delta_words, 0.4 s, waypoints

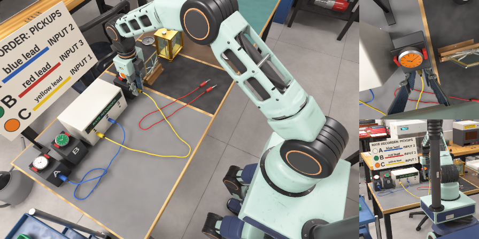R -195 689 618, 1 100 0, 49 -1 87, 25. Base. Camera 745, -2 83 55, 100 3 0

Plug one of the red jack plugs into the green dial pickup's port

R right 18 up 24 near 5 cw 3 open 2 B500500500
